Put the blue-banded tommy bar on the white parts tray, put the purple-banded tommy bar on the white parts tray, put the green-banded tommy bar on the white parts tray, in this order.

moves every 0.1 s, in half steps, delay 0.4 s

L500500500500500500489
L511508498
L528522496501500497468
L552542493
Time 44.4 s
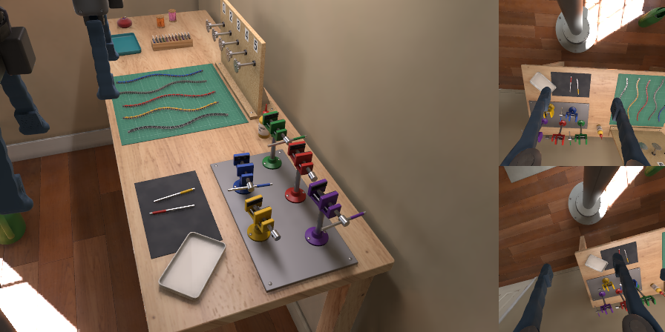C542 R439582337500600500475500597124e451535256 L442592409500600500475500597124e412546484

L575560491501500497466
L591572490501500494500
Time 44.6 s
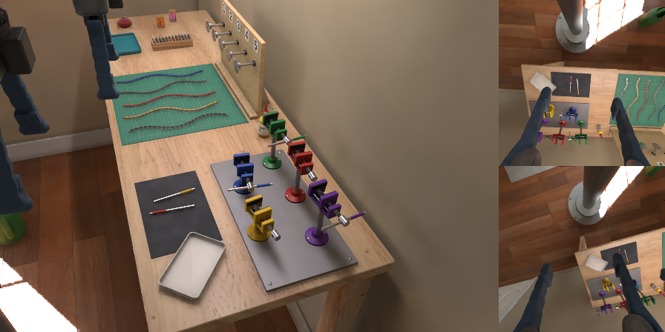C542 R439582337500600500475500597124e451535256 L442592409500600500475500597123e412546484

L600580489501500494471
L604584488502500492500
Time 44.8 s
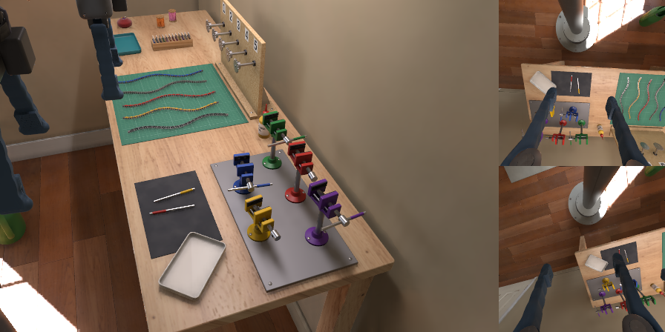C542 R439582337500600500475500597124e451535256 L446595408501600500475500597092e414547483

L607586486502500492472
L608586488
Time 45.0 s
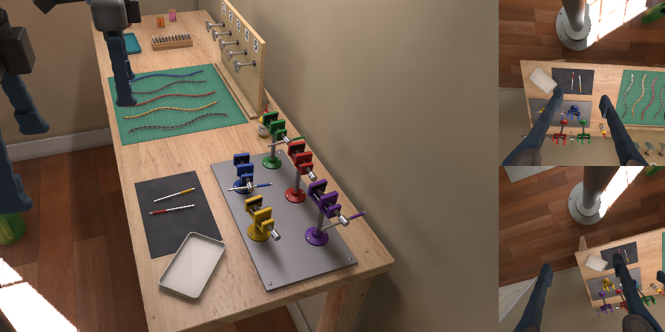C542 R439582337500600500475500597124e451535256 L453600407501600500475500597069e417550482

L608586488500500493491
L606590487500502493500
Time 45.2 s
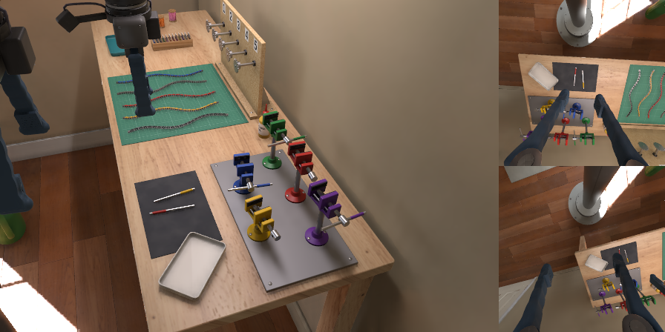C542 R439582337500600500475500597124e451535256 L463608406503600501475500597041e420552479

L601594488502502492500
L593600490502500492500e535560459
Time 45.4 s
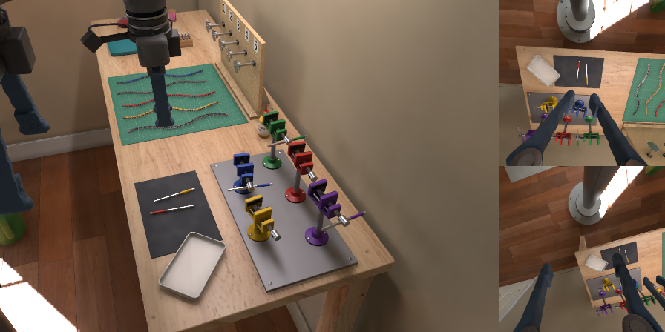C542 R439582337500600500475500597124e451535256 L469613405504600501475500597025e424555476

L586606493502500492500e532566461
L573612496502500492500
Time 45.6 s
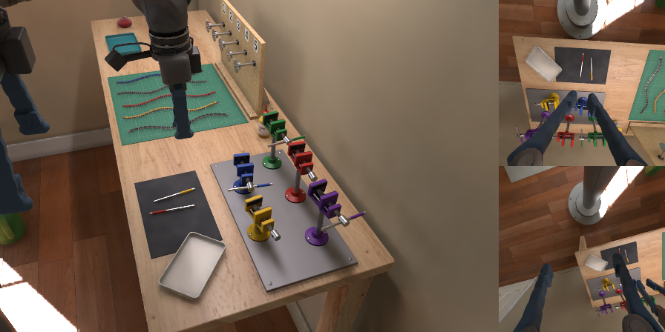C542 R439582337500600500475500597124e451535256 L478620404505600501475500597022e428559473

L562614496
L546602497
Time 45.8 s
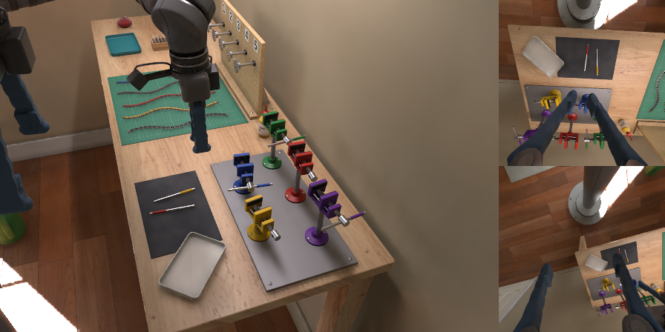C542 R439582337500600500475500597124e451535256 L486628403507600502475500597022e431563469

L532582499500500496500
L519554500
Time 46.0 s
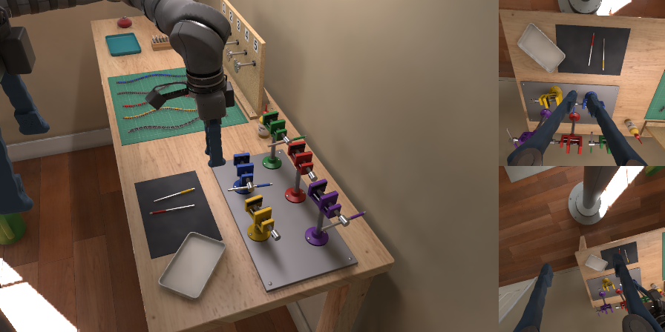C542 R439582337500600500475500597124e451535256 L492637403508600502475500597022e433568466

L510530501
hold
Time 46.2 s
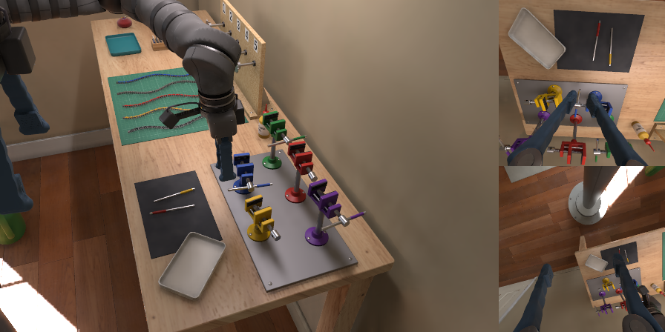C542 R439582337500600500475500597124e451535256 L496646403509600503475499597022e435573463

hold
hold
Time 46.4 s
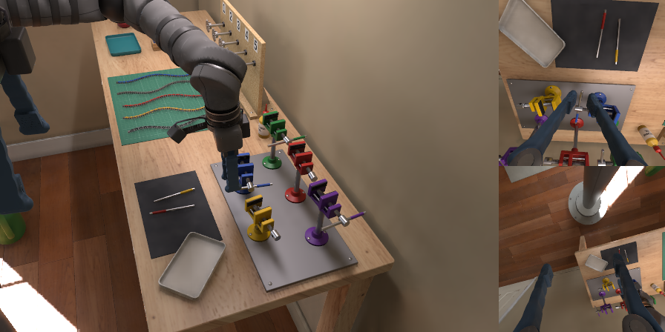C542 R439582337500600500475500597124e451535256 L498651403510599503475500597022e435576462

hold
hold
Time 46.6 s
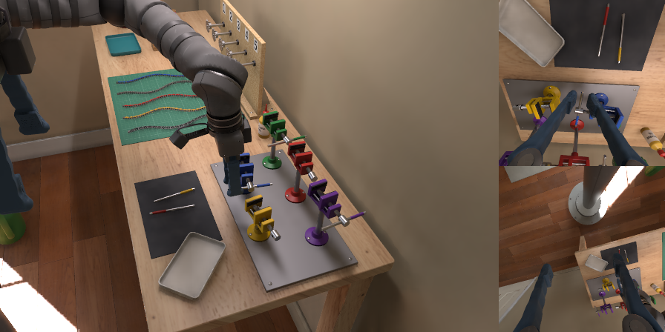C542 R439582337500600500475500597124e451535256 L499653403510599503475500597022e435577462

L502506499
L502512499
L502514499
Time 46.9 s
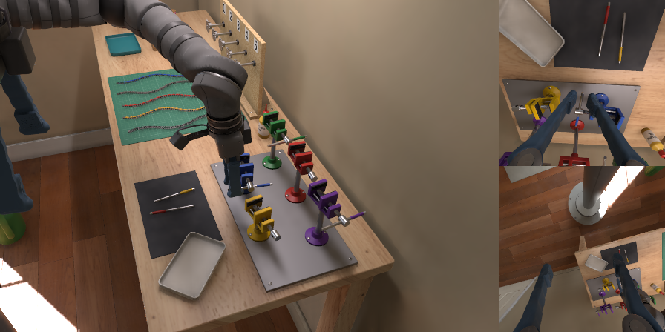C542 R439582337500600500475500597124e451535256 L499653403511599503475500597022e435577462

L502510499
hold
hold
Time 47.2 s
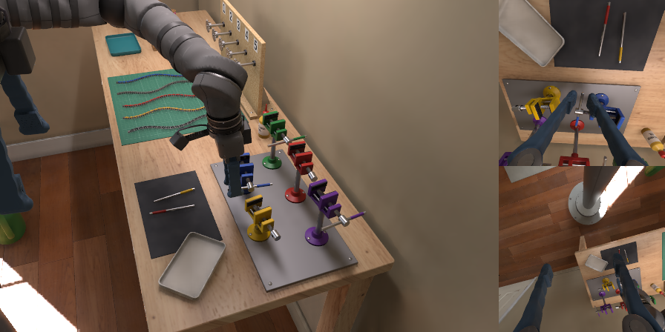C542 R439582337500600500475500597124e451535256 L499653403511599503475500597022e435577462

hold
L500500500500500500478
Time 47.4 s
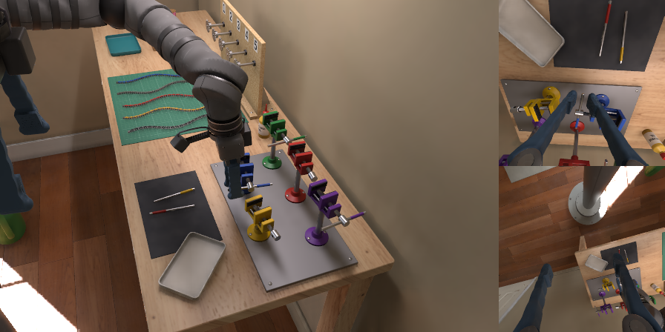C542 R439582337500600500475500597124e451535256 L499654403511599503475500597022e435578461

hold
hold
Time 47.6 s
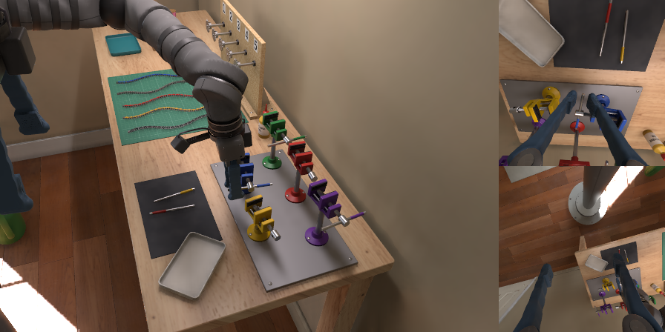C542 R439582337500600500475500597124e451535256 L499655403511599503475500597022e435578461

hold
hold
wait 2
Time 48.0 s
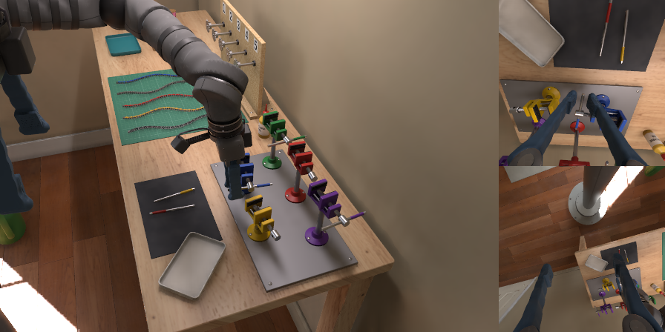C542 R439582337500600500475500597124e451535256 L499655403511599503475500597017e435578461

hold
L492500498
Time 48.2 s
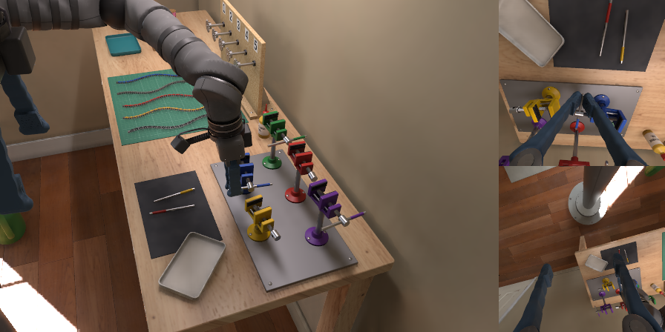C542 R439582337500600500475500597124e451535256 L499655403511599503475500597004e435578461

L483500496
L469500492
L456500490
L441500485
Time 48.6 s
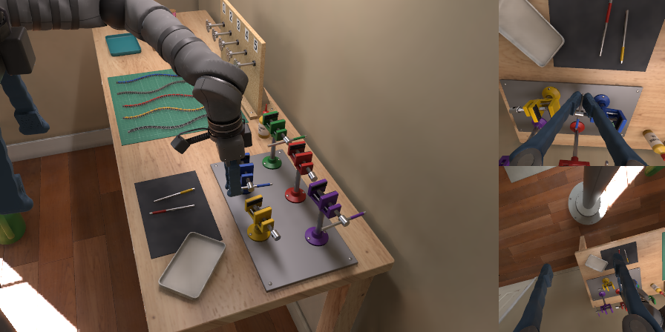C542 R439582337500600500475500597124e451535256 L499655403511599503475500597004e435578461

L433502484e482508523
L425502483e482510523
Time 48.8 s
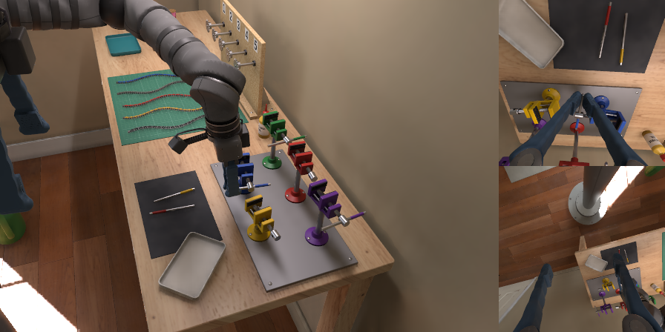C542 R439582337500600500475500597124e451535256 L496655402511599503475500597004e435578462

L424498482
L429482481500494500500
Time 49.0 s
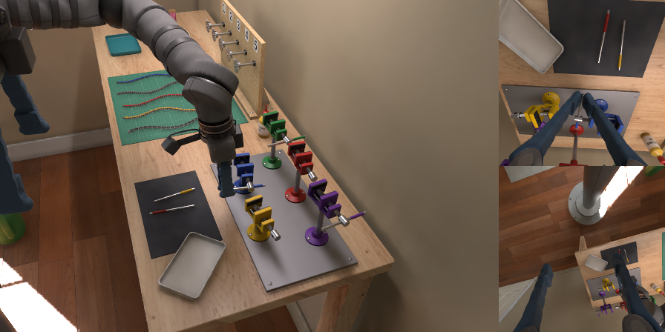C542 R439582337500600500475500597124e451535256 L493655401511599503475500597004e434578464

L439464479500486500500
L459458465499472503500
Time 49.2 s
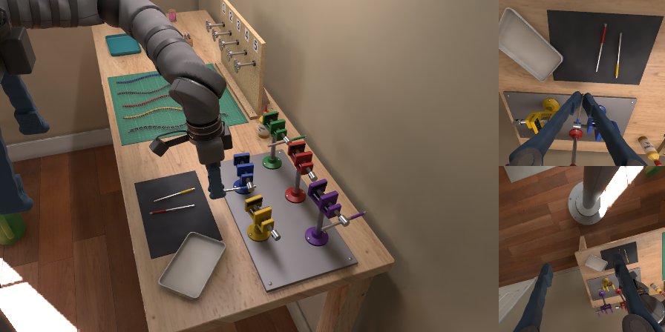C542 R439582337500600500475500597124e451535256 L487655400511599503475500597004e432579466

L478460443499462503500
L495474425499454503500
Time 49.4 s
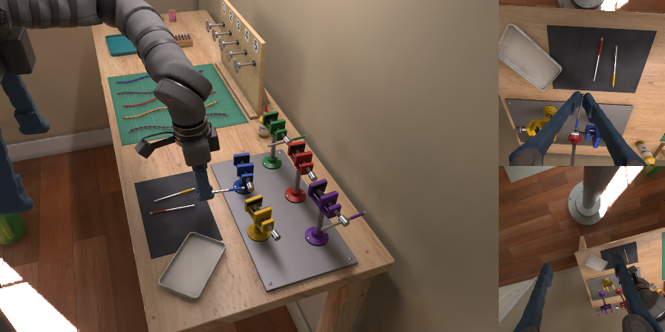C542 R439582337500600500475500597124e451535256 L481654398511599503475500597004e431579468

L505484414499452503500
L511494410498450501500
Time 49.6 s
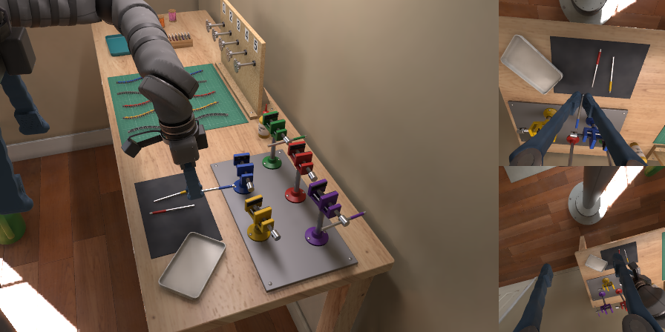C542 R439582337500600500475500597124e451535256 L477651396511599503469501595004e431578468

L512498407498450501500e543522411
L512502407497450499500e538526410
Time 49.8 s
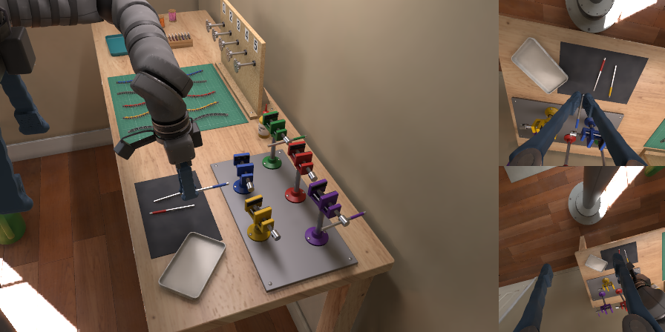C542 R439582337500600500475500597124e451535256 L476648391510599504458500591004e434577463

L512506407497450499500e534528408
L513516409499450498500
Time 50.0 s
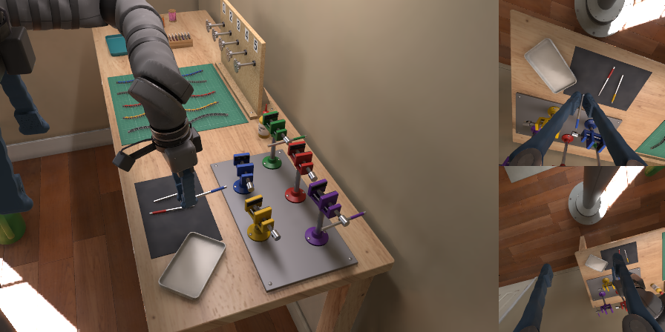C542 R439582337500600500475500597124e451535256 L477647382508600506443500582004e438578457

L514526413498450501500
L512544421498450501500
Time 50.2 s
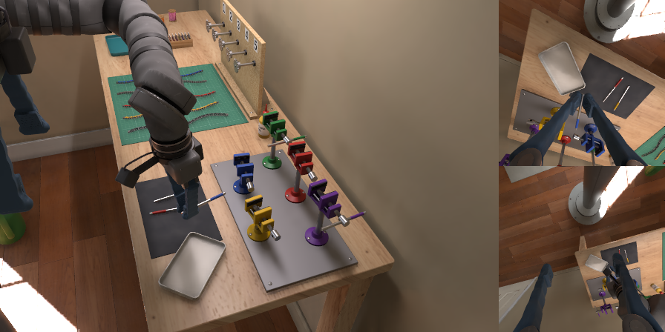C542 R439582337500600500475500597124e451535256 L478647376507600506434500575004e442580450

L508554431498452501500e511532424
L506558446499460498500e506530442
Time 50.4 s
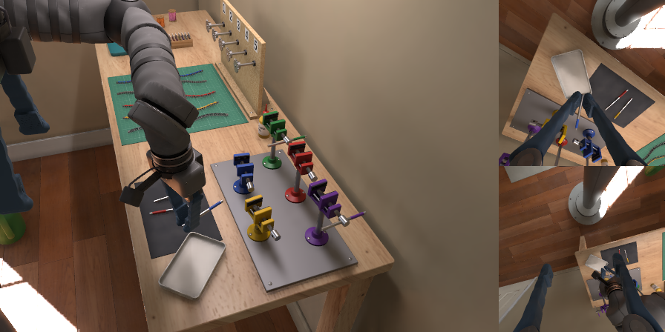C542 R439582337500600500475500597124e451535256 L479648369506600507424500565004e444582442

L504552462499470498500
L503536479499482498500
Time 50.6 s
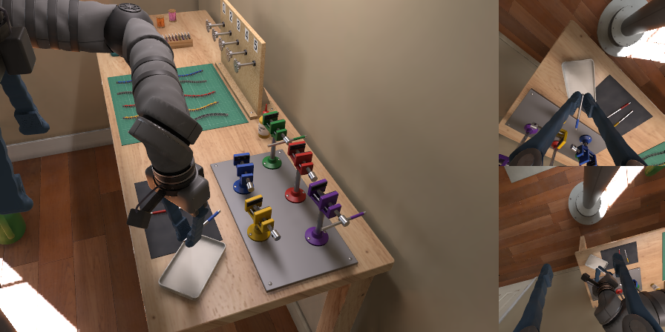C542 R439582337500600500475500597124e451535256 L480651362504600507416500554004e446584435

L502520489
hold
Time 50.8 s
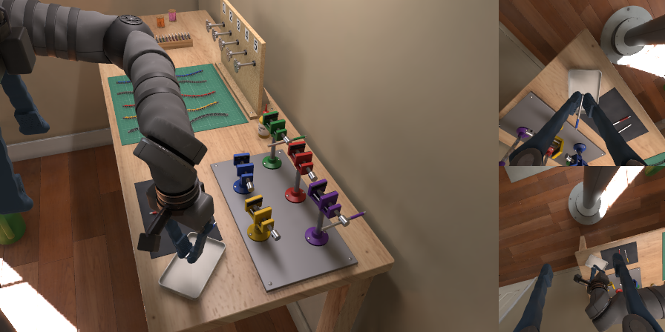C542 R439582337500600500475500597124e451535256 L481656357503600508410499543004e447587429

hold
hold
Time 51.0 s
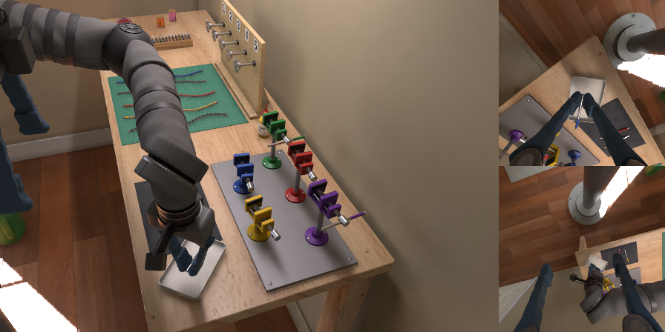C542 R439582337500600500475500597124e451535256 L481659355503600508407500537004e447589427

hold
L500514500
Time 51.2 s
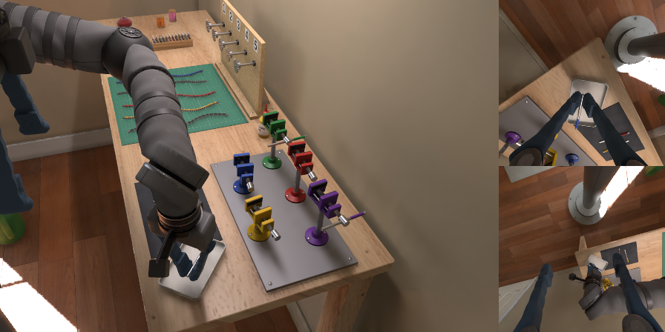C542 R439582337500600500475500597124e451535256 L481660354503600508407500536004e447589426

L500528500
L500538500
L500536500
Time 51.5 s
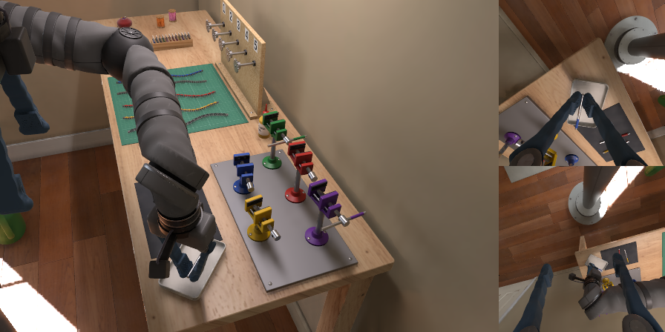C542 R439582337500600500475500597124e451535256 L481660354503600508407500536004e446590426

L498530501e499506498
L500520500500500500510e502496499
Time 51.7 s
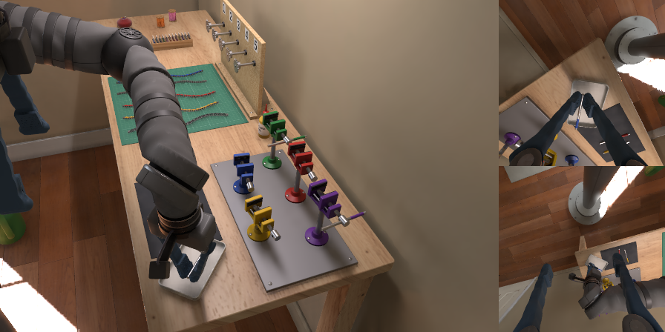C542 R439582337500600500475500597124e451535256 L481662354503600508407500536004e446590426

L500510500500500500507e502492499
hold
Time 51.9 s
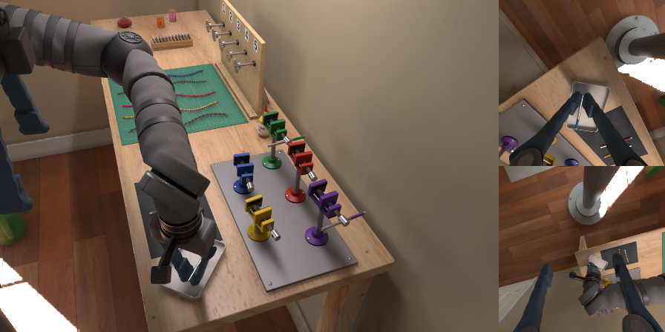C542 R439582337500600500475500597124e451535256 L481665354503600508407500536004e446592426

L500502500
hold
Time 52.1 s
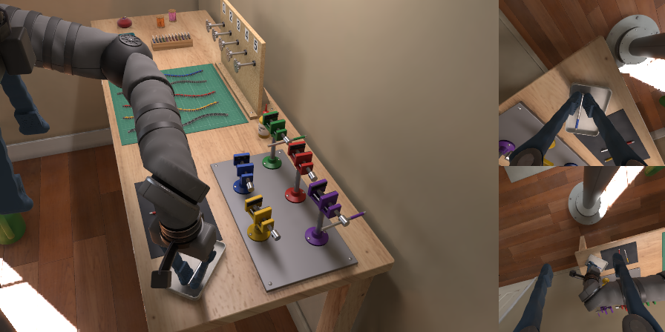C542 R439582337500600500475500597124e451535256 L481667354503600508407500536004e446592425

hold
L500476500
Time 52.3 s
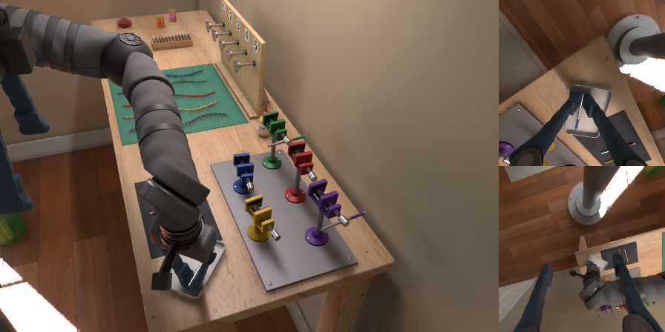C542 R439582337500600500475500597124e451535256 L481668354503600508407500536012e446592425

L506448501499502498500
L518416503497512492500
L533396507497524488509
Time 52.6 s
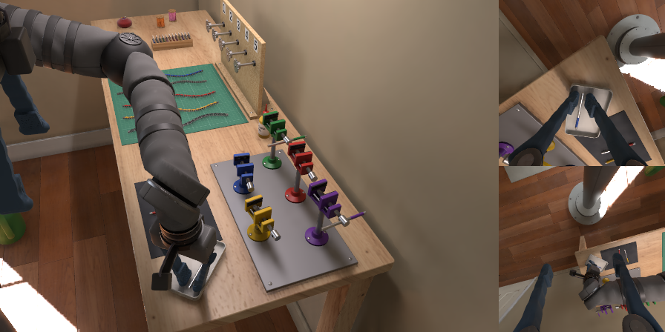C542 R439582337500600500475500597124e451535256 L481668354503600508407500536013e446592425

L551390510495532484500
L569394515494536483500
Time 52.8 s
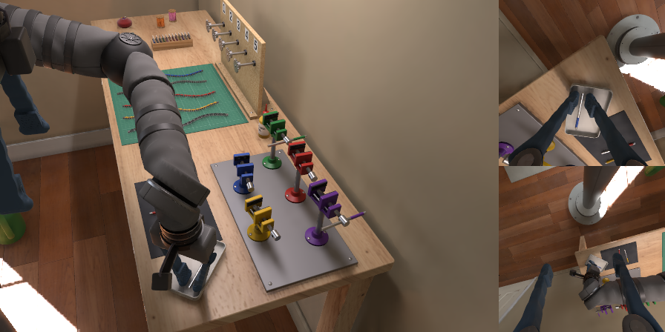C542 R439582337500600500475500597124e451535256 L481666354503600508407500536013e447590426

L588410522493538481500e500450533
L603424527491540482500e497466533
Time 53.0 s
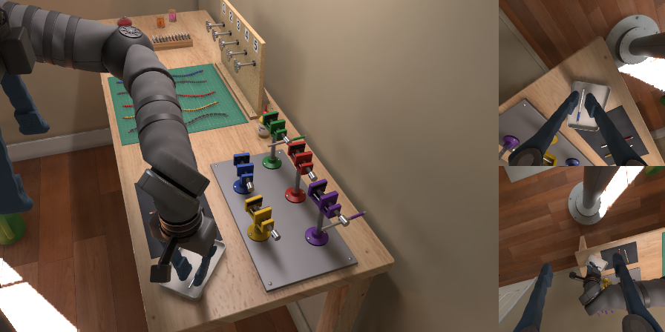C542 R439582337500600500475500597124e451535256 L483659355506600507408503539013e447585428

L615442531491540482500
L623452533488538481500
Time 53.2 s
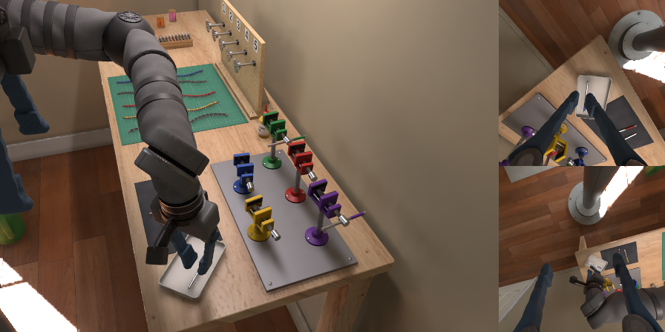C542 R439582337500600500475500597124e451535256 L487650355511599505412507547013e448579430

L626460534488538481500
L627464536487538482500
